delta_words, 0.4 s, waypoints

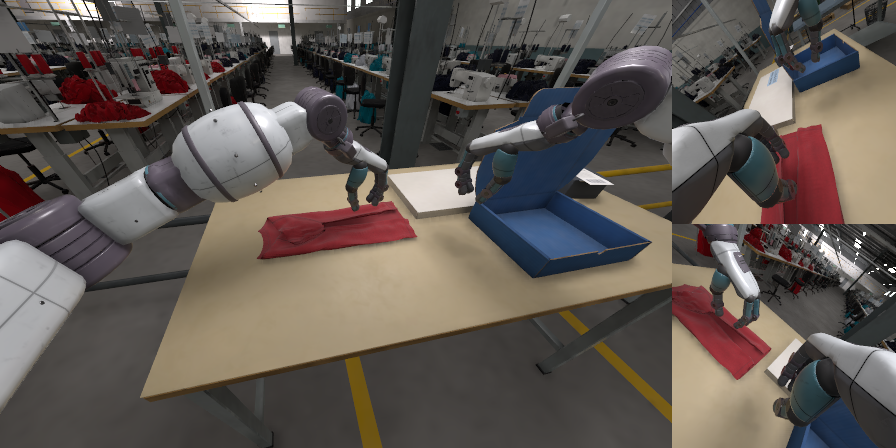R 322 272 454, 0 100 1, -43 -1 90, 21, tips 21 37 153, 29 79 155, 6 79 154. L 76 330 498, -1 100 -1, -85 -1 -53, 38, tips 22 -29 153, 30 -87 155, 6 -88 155. Base. Camera 431, 0 63 77, 100 0 0

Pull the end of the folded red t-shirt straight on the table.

R right 47 up 16 near 40 ccw 5 open 1t500500500m500500500 L right 99 down 18 away 34 cw 20 close 1t500500500i500500500m500500500 B500500500
